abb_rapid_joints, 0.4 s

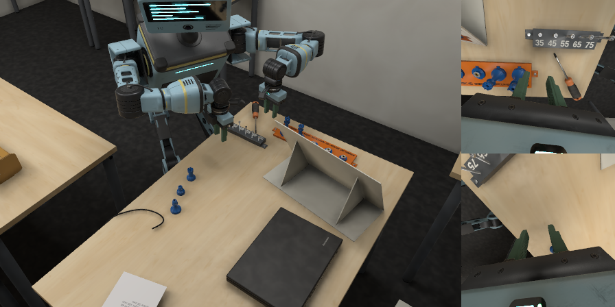R joints 136 18 -94 101 -79 87 -14, 471 -24 866, 0 0 -100, 99 12 0, 40. L joints 131 54 -88 124 -83 94 -4, 433 228 863, -1 0 -100, -96 -27 1, 34. Torso joints 287. Base. Camera 1548 -536 1898, -64 33 -69, 46 89 0
T_ROB_R: MoveAbsJ [135.9,17.7,-94.3,101.2,-79.5,87.4,-14.0], vmax, fine, tool0;
T_ROB_R: g_MoveTo 40.1;
T_ROB_L: MoveAbsJ [131.2,54.4,-88.4,123.9,-82.6,93.7,-4.5], vmax, fine, tool0;
T_ROB_L: g_MoveTo 34.2;
Set_torso [287.2];
Set_base [0.0,0.0,0.0];

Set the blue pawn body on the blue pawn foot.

T_ROB_R: MoveAbsJ [135.9,17.7,-94.3,101.3,-79.4,87.4,-14.0], vmax, fine, tool0;
T_ROB_L: MoveAbsJ [131.2,54.4,-88.4,124.1,-82.6,93.7,-4.3], vmax, fine, tool0;
Set_base [15.0,-8.2,-12.0];
